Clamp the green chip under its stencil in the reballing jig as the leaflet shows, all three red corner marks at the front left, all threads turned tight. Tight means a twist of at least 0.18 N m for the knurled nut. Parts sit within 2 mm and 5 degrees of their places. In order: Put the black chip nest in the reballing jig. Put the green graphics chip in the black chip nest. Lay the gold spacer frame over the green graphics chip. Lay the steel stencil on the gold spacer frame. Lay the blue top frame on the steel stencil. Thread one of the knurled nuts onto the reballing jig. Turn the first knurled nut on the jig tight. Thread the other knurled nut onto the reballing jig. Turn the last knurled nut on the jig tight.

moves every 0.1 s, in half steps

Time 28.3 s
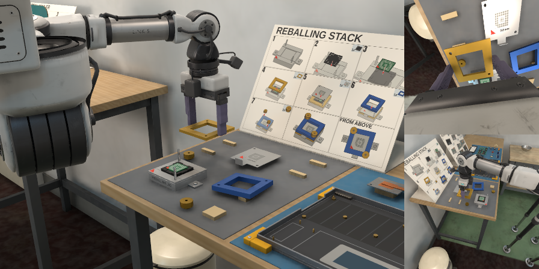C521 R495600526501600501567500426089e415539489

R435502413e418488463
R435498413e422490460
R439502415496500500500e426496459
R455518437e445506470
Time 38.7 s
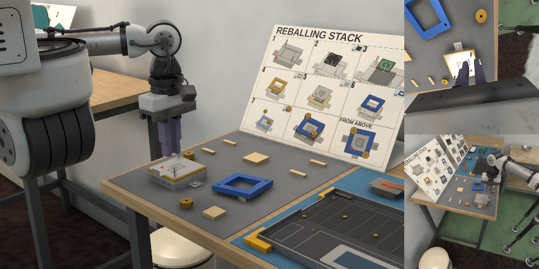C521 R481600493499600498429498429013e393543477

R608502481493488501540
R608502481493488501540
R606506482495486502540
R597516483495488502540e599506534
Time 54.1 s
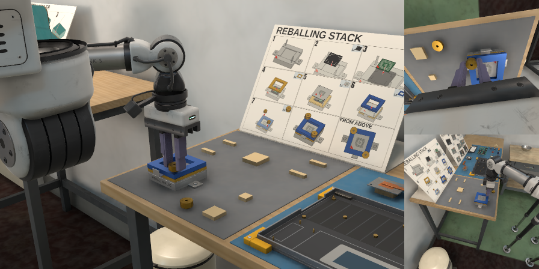C521 R479607492500600500433499574025e391550477

R499504497499608497510
R499502497498568499500e496506498
hold
hold
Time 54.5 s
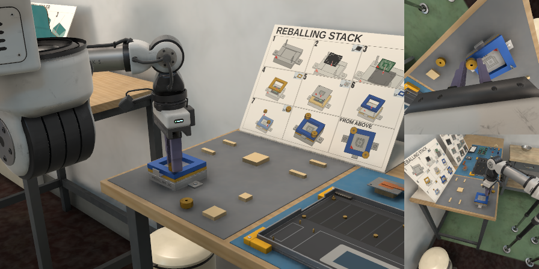C521 R479608492500600500469500595033e390551477

hold
R500500500500500500500
R502500501500492500500
R502500501500450500500
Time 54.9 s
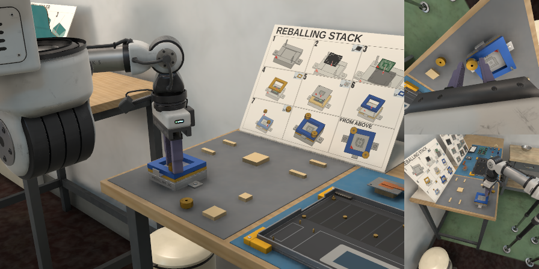C521 R479608492500600500462500592035e390551477

R500500500500406500500e498494499
R500500500500386500500
R500500500499380502500e502488501
R500502500499380502500
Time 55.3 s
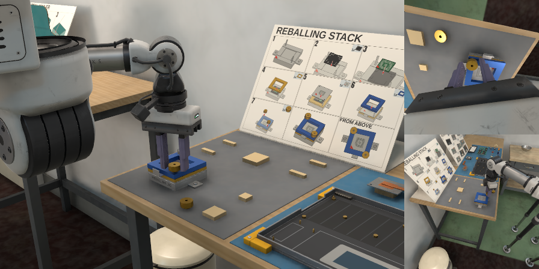C521 R479608492500600500405500532035e391550477

R500500500500382500500e501486498
R498498499500382500500
R498500499500380500500e501486498
R500500500499380502500
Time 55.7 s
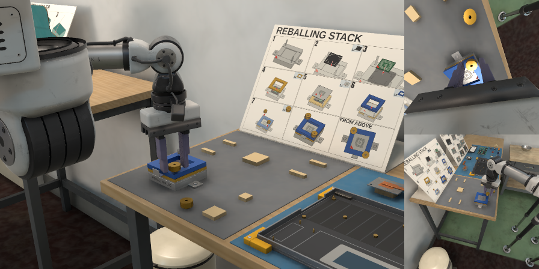C521 R479608492500600500416500445035e390547476

R500500500499382502500e500490500
R500500500500382500500
R500500500500382500500e501484498
R500500500500382500500
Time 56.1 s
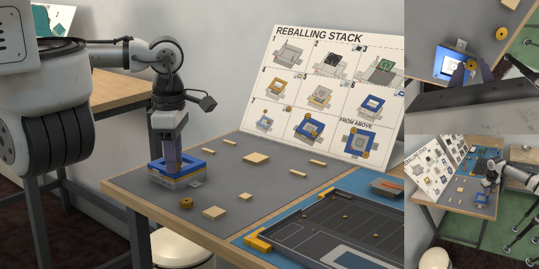C521 R479608492500600500490500401035e390545476

R500500500499380502500e504482500
R500500500499380502500
R502500501500382500500e503484499
R500500500500382500500
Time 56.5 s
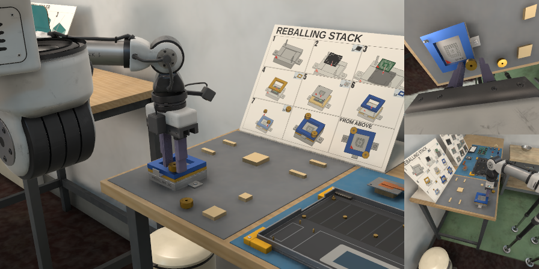C521 R479608492500600500572500430035e391541476

R498500499499380502500e503482499
R500500500500380500500
R500500500500382500500e503480497
R500500500500382500500
